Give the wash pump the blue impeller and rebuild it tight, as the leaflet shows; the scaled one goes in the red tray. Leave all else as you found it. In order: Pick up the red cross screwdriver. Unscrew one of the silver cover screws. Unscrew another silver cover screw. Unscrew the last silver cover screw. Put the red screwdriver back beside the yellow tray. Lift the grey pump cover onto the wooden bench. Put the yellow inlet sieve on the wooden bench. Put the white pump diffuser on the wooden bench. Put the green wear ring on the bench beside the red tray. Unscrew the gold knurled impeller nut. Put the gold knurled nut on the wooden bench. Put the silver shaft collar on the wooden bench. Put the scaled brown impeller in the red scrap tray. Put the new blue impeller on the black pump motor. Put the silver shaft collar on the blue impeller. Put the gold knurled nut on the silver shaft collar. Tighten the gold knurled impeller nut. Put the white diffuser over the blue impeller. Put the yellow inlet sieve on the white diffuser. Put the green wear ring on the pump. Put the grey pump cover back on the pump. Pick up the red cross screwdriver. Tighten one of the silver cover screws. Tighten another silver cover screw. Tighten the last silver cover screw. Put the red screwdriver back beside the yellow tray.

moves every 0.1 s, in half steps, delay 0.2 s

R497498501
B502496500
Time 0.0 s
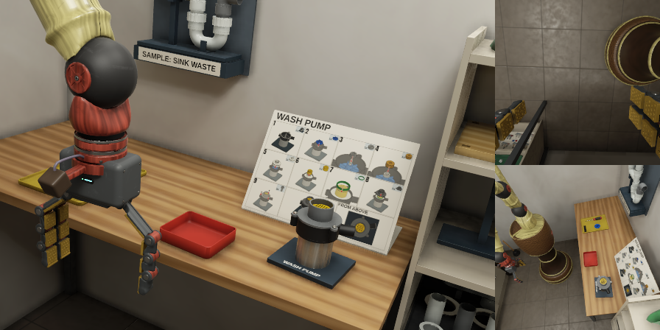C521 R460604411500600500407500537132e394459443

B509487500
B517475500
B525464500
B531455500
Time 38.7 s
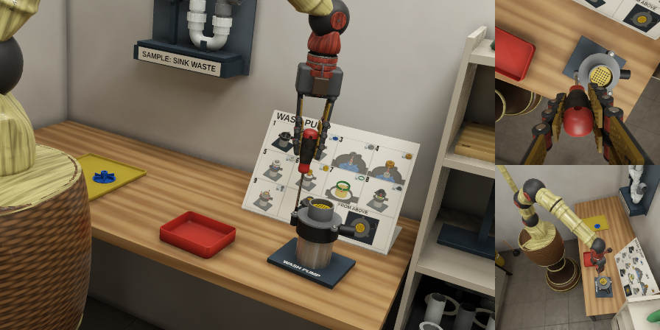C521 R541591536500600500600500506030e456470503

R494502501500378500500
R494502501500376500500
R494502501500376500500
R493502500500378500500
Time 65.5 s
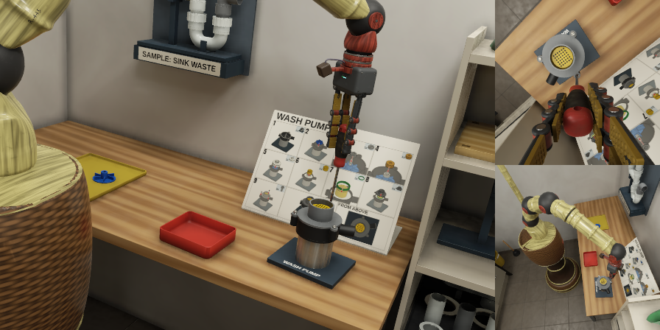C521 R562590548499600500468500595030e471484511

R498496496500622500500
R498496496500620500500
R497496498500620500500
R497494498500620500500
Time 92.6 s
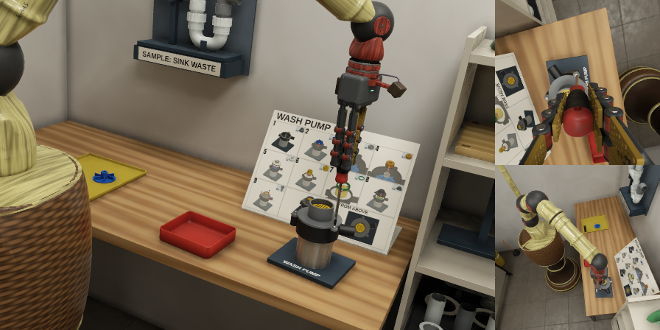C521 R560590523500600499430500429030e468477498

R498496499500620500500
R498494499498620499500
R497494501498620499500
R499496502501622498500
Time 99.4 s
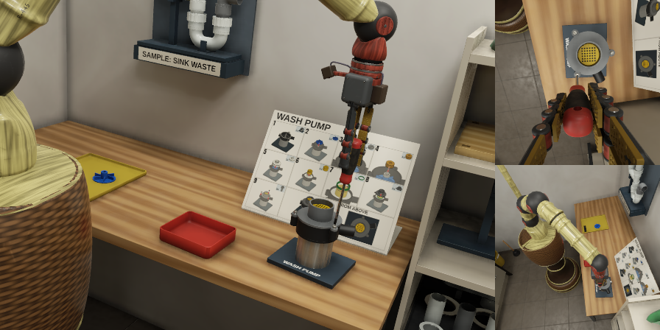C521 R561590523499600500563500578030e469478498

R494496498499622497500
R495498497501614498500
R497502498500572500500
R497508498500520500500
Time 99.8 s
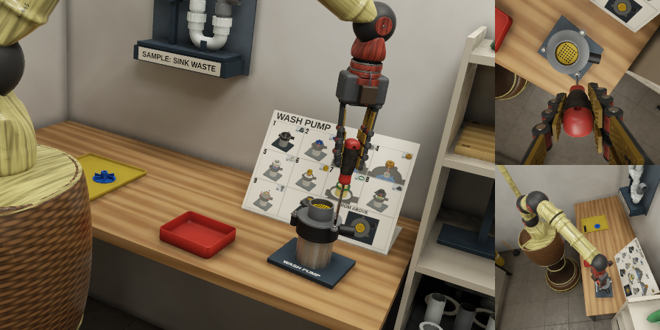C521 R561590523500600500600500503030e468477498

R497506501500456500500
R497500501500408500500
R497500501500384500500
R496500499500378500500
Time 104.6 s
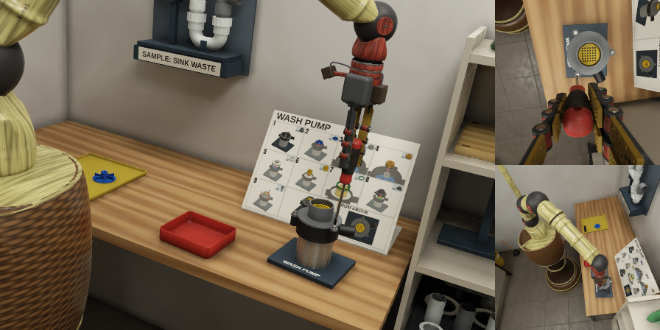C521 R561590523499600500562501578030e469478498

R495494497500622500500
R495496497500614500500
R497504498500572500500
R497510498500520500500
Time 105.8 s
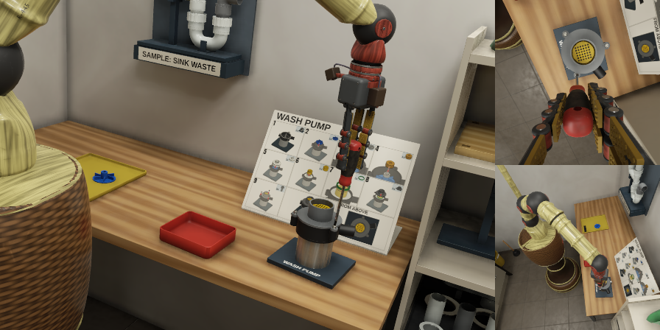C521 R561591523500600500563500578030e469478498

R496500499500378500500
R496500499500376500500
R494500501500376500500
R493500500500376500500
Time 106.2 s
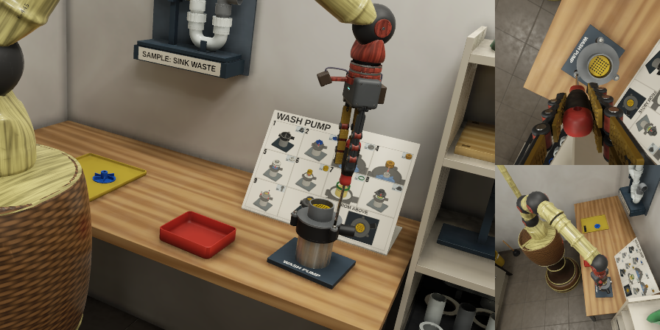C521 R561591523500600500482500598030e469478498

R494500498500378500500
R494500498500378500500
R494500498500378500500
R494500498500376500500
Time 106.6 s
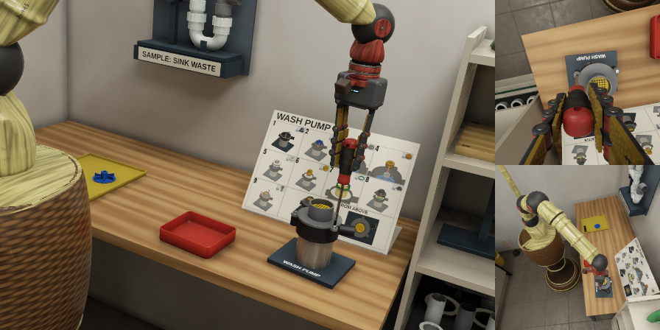C521 R561591524500600500413500549030e469478499

R495500497500376500500
R493500495500376500500
R493500495500378500500
R495502497500378500500
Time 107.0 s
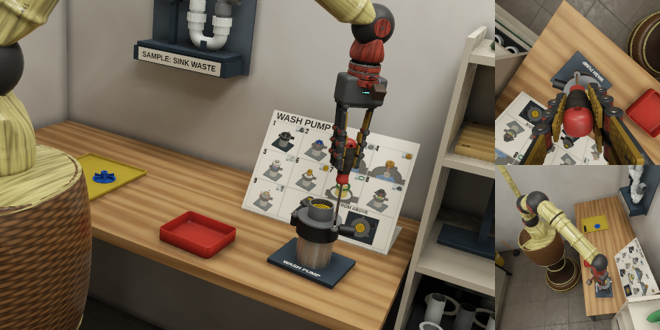C521 R561591523500600500406500465030e468478499

R496500495500378500500
R496500495500384500500
R495500497500424500500
hold
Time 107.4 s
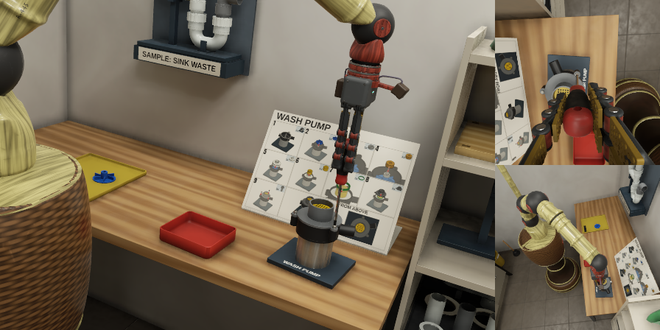C521 R561591523500600500466500406030e468478498

R496502499498494499500
hold
hold
R497494498
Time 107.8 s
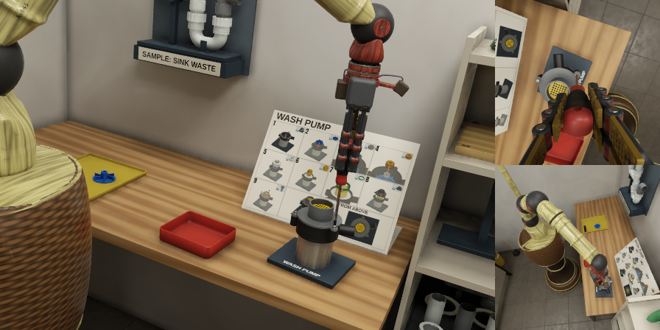C521 R560591523500600500487500401030e468477498

R497488498500506500500
R497486498500546500500
R496488499498592499500
R497494501498616499500
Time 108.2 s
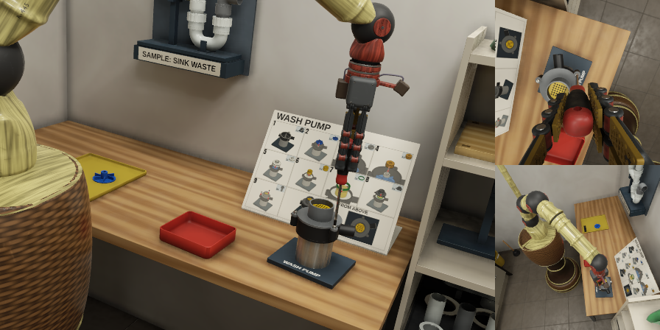C521 R561590523500600500483500402030e468477498

R496496502500620500500
R497496501500620500500
R498496499500620500500
R500494500498620499500
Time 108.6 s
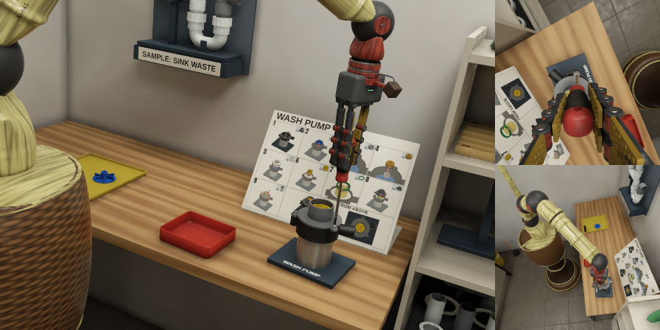C521 R560590523500600500416500445030e468477499

R500494500498622499500
R497496501500622500500
R498498499500620500500
R499496497500620500500
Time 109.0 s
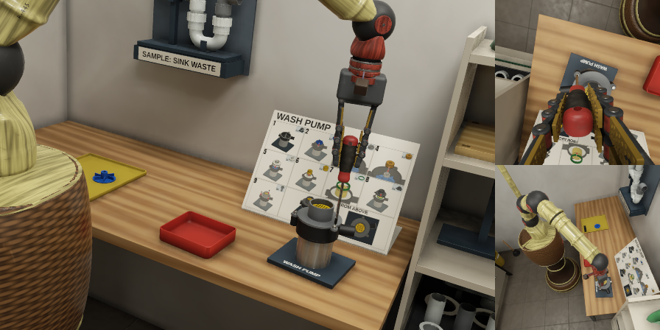C521 R561590523500600499404500529030e468477499

R499494497500620500500
R498496499498622499500
R497496498498622499500
R497496498500620500500
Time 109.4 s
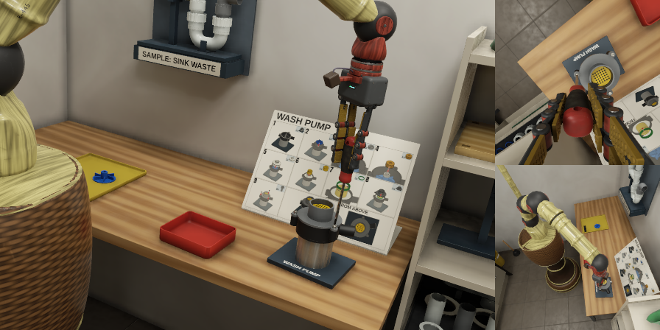C521 R561590523499600500460500592030e468478498

R498494496501620498500
R498496496500620500500
R498496496500620500500
R497496498500622500500
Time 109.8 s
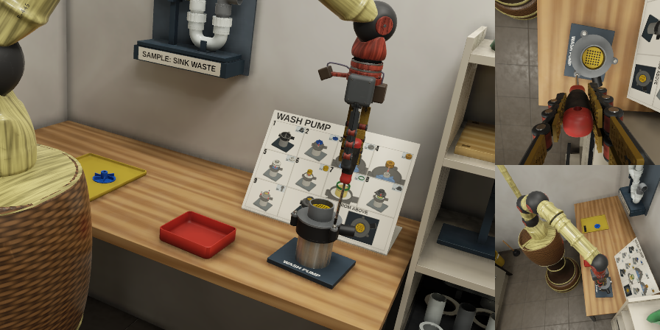C521 R561590523500600500544500590030e468478498

R495494497498622499500
R495496497498620499500
R495496497500612500500
R497504498500572500500
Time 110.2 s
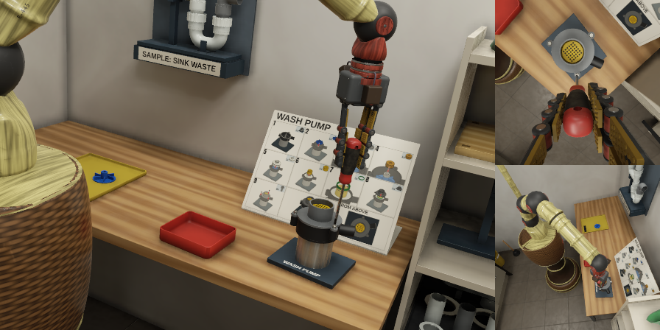C521 R561590523500600500597500524030e468477498

R497508498500520500500
R496508499500456500500
R497500501501408498500
R497500501501384498500
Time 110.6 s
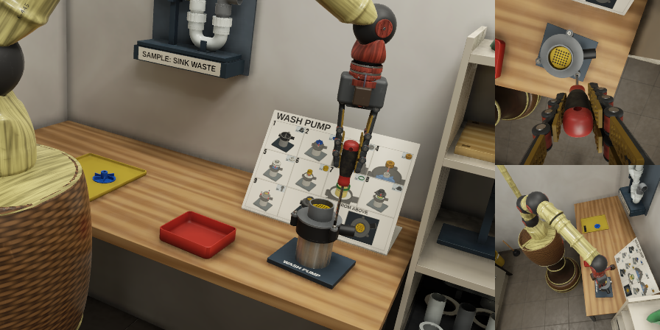C521 R561591522500600500599500487030e469478498

R497500501500378500500
R497500501500378500500
R497500501500378500500
R494500501500378500500
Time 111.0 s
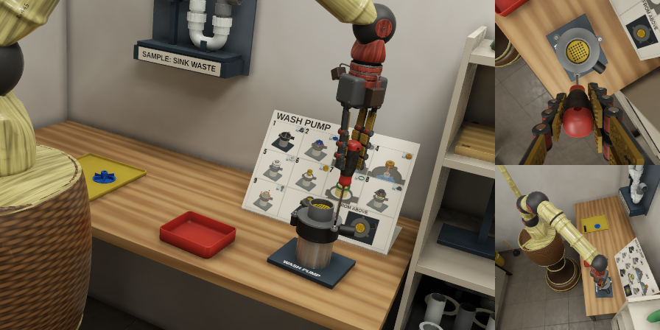C521 R561591523500600500578500562030e469478498

R494500501500376500500
R496500499500376500500
R496500499500378500500
R494500498500378500500
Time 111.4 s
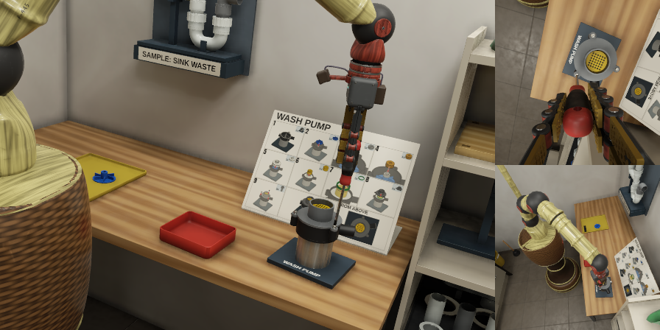C521 R561591523500600500503500600030e469478499

R494500498500376500500
R494500498500376500500
R494500498500378500500
R494500498498378499500
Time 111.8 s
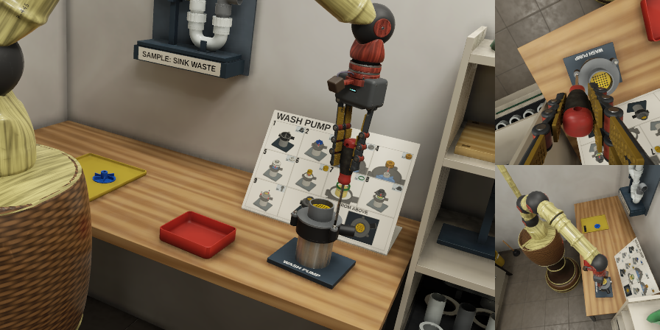C521 R561591524500600501425500566030e469478499

R494500498498378499500
R495500497500376500500
R495500497500376500500
R495500497500378500500
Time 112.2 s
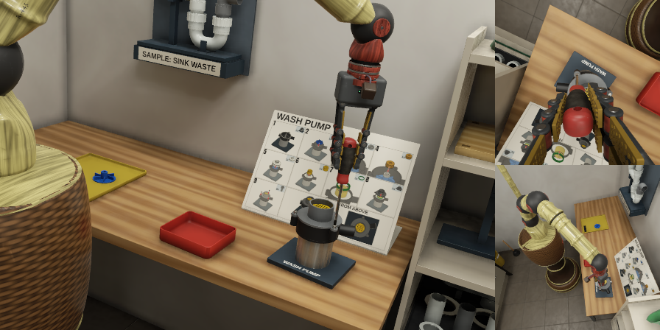C521 R561591524500600500401500486030e468478499

R495500497498378499500
R495500497499376497500
R496500495501384498500
R498500496500426500500
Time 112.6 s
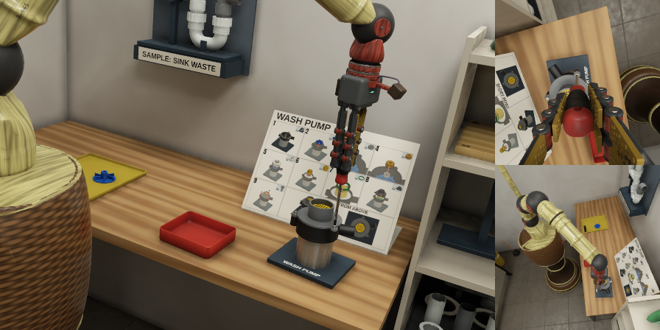C521 R560591523500600500447500415030e468478499

R497500498500470500500
hold
hold
R497494498
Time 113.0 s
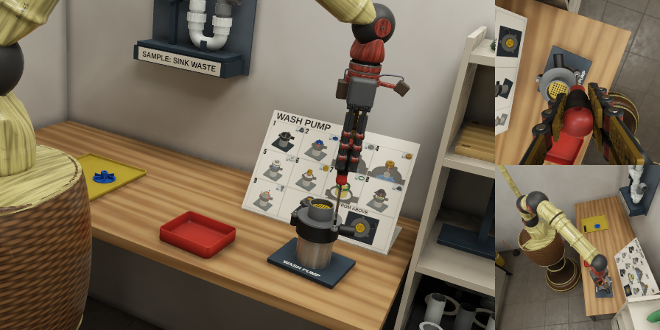C521 R561591523499600500488500401030e468478498

R497488498500506500500
R496486499500548500500
R497488501498592499500
R497494501498616499500
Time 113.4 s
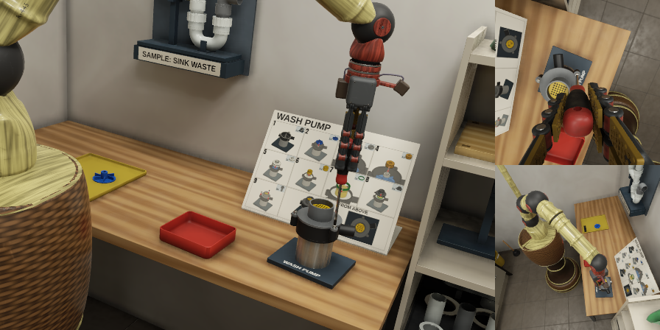C521 R560590523500600500483500401030e468477498

R497494501498620499500
R497496501500620500500
R499496502500620500500
R500496500500620500500
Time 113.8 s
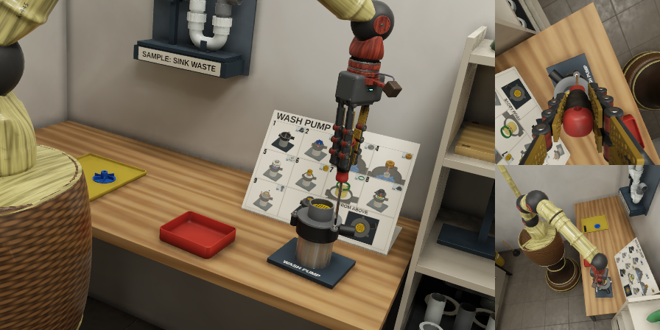C521 R560590523500600499416500445030e468477498

R500496500500620500500
R498496499500622500500
R498496499500622500500
R498494499498620499500
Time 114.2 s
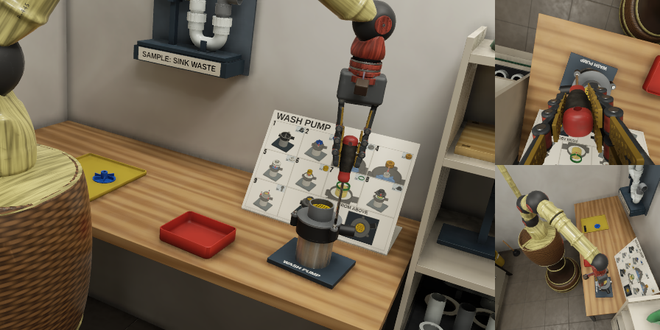C521 R561590524500600500404500528030e468477499

R499496497498620499500
R499496497500620500500
R498496496500620500500
R498496496500622500500
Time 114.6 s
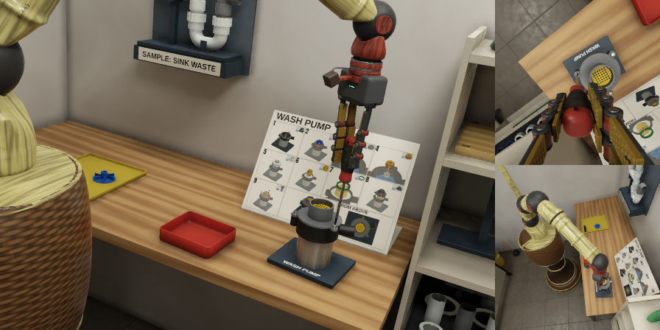C521 R561590523500600500460500592030e468477499

R497496498500622500500
R497494498500620500500
R496494495498620499500
R496496495498620499500
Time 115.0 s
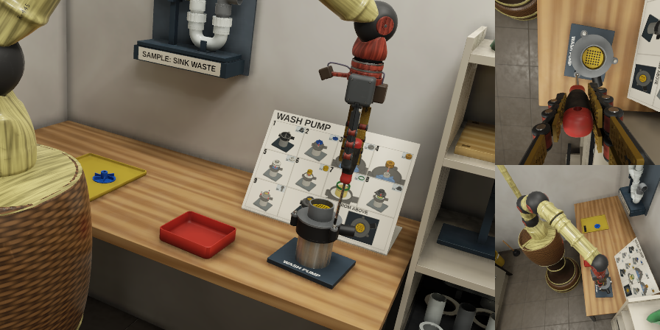C521 R562590523499600500544500590030e469478498

R495496497500622500500
R494496498501622498500
R495496497498612499500
R496502499498572499500
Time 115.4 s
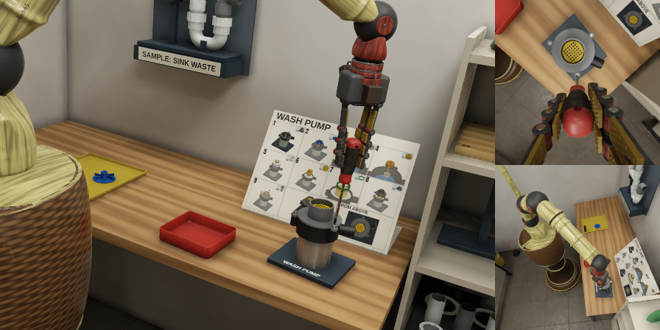C521 R561590523499600500597500524030e468477498

R497508501500520500500
R497508501500456500500
R497502498500408500500
R497502498501384498500
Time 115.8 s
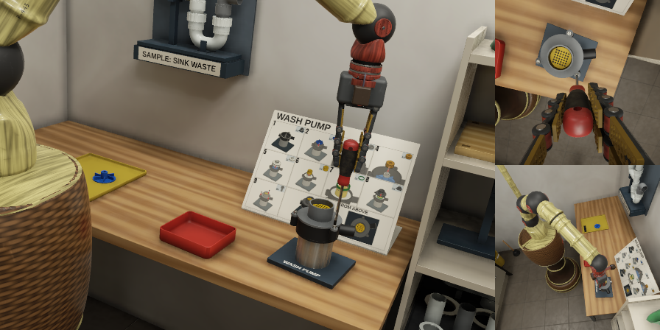C521 R561591523500600500599500487030e469478498

R498502499500378500500
R497502501500378500500
R497502501500378500500
R496502499500378500500
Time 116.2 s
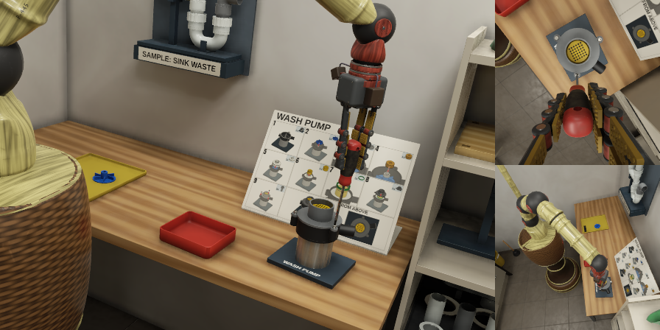C521 R561591523500600500578500562030e469478498

R496502499500376500500
R494502501500376500500
R494502501500378500500
R494502501500378500500
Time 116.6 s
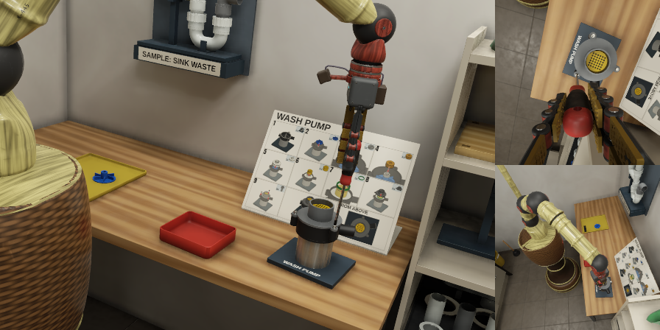C521 R561591523500600500503500600030e469478499

R494502498500378500500
R494502498500376500500
R494502498500376500500
R494502498500378500500
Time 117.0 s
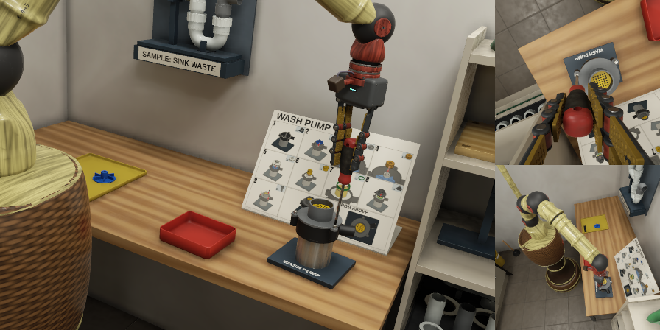C521 R561591524500600500426500567030e469478499

R492502497500378500500
R492502497500378500500
R493502495500376500500
R495502497500376500500
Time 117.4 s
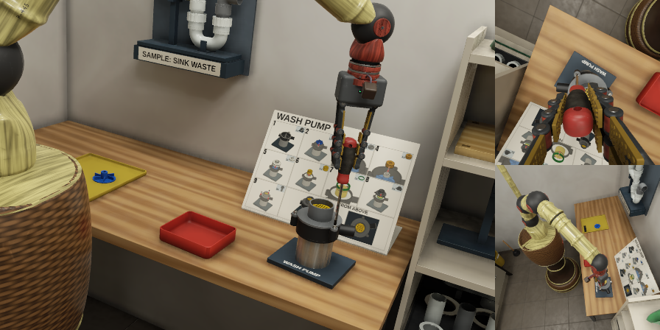C521 R561591524500600500401500486030e468478499

R495500497500378500500
R495500497500378500500
R496500495500384500500
R496500495500424500500
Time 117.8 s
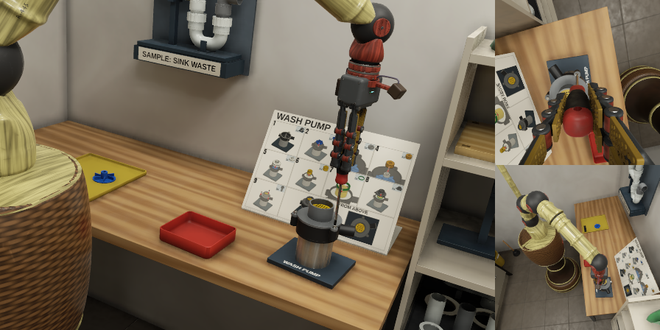C521 R560591523500600500446500416030e468478499

R495500497
hold
hold
R497482498
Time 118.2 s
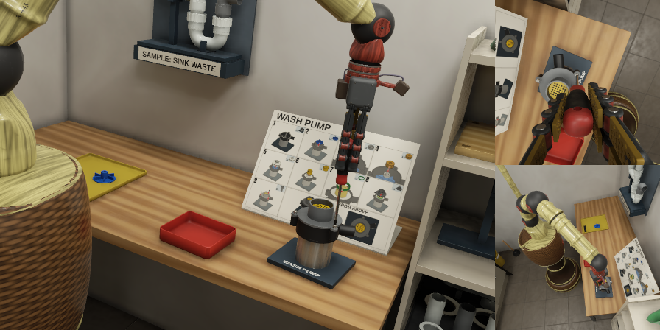C521 R560591523500600500487500401030e468477498

R497464498500498500500
R497446498
R493440500500500500500
R482444505500504500500
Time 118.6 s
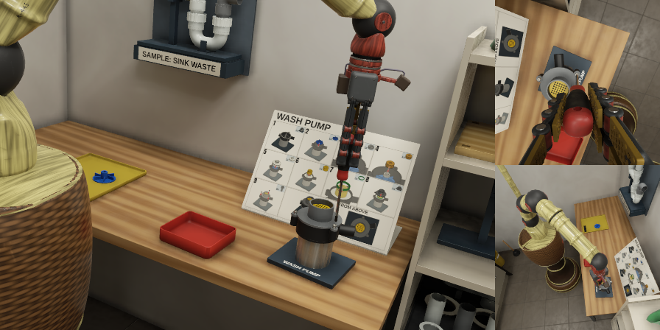C521 R561587523500600500488500401030e467476498

R466458513500510500500
R434482525500518500500
R408502538500524500500
R388514546500530500500
